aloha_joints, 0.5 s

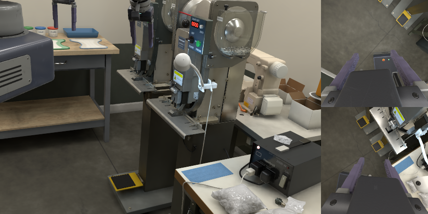R joints 11 38 81 7 -69 -20, 648 -262 1227, 37 4 -93, 12 -99 0, 51. L joints 0 180 163 0 -90 0, 794 170 1210, 0 0 -100, 0 -100 0, 80. Torso joints 959. Camera -473 -715 1486, 88 28 -39, 34 -94 8
[0.000, 0.180, 0.163, 0.000, -1.572, 0.000, 1.00, 0.199, 0.038, 0.081, 0.125, -1.207, -0.344, 0.63, 0.959]

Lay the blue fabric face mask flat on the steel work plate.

[-0.001, 0.180, 0.163, 0.000, -1.571, 0.001, 1.00, 0.411, 0.002, 0.041, 0.253, -1.216, -0.652, 0.48, 0.959]
